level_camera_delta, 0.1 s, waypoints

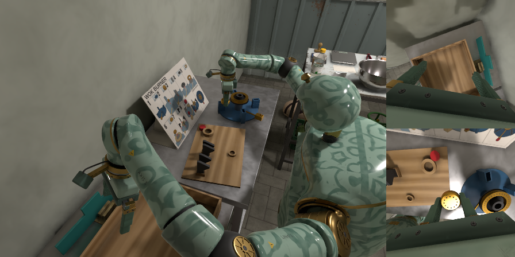R 138 649 962, -1 100 -1, 5 1 100, 43. L -201 507 305, -27 94 -20, -56 2 83, 110. Base. Camera 815, -2 65 76, 100 3 0

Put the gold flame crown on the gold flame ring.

R547509561501499500490 L501500500500500500500 B500500500
